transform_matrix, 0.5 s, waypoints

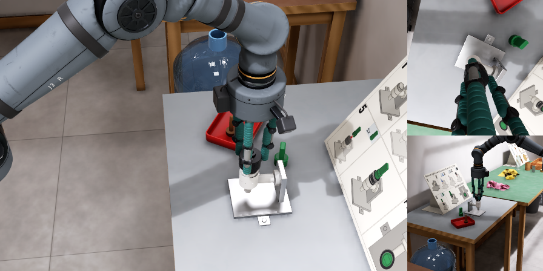R 646 111 130, 0 0 -100, 37 93 0, 41. Camera 485 -597 936, 7 69 -72, 99 -11 -1
matrix: -0.927 0.374 0.002 0.646 0.374 0.927 -0.004 0.111 -0.003 -0.003 -1.000 0.130; gripper: 0.041

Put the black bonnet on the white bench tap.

matrix: -0.927 0.374 0.003 0.646 0.374 0.927 -0.004 0.111 -0.004 -0.003 -1.000 0.118; gripper: 0.034
